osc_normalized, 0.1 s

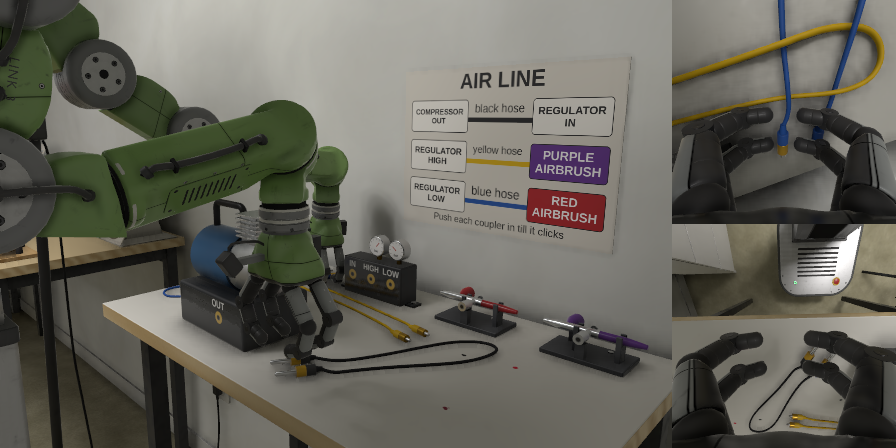R 212 -199 77, 0 0 -100, 0 100 0, 40, tips 18 -28 130, 18 28 131, -18 28 131, -18 -28 131. L 607 163 -1, 5 12 -99, 36 92 13, 22, tips 18 20 131, 18 -19 130, -18 -19 130, -18 19 130. Base. Camera -195 -702 362, 68 70 -20, 72 -70 0

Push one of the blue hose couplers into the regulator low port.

[0.002, 0.000, -0.001, 0.000, 0.000, 0.000, 0.36, 0.000, 0.000, 0.000, 0.000, 0.000, 0.000, 0.000, 0.000, 0.000, 0.000, 0.000, 0.000, -0.005, -0.014, 0.012, -0.020, 0.007, 0.006, 0.63, 0.000, 0.000, 0.000, 0.000, 0.000, 0.000, 0.000, 0.000, 0.000, 0.000, 0.000, 0.000, 0.000, 0.000, 0.000]
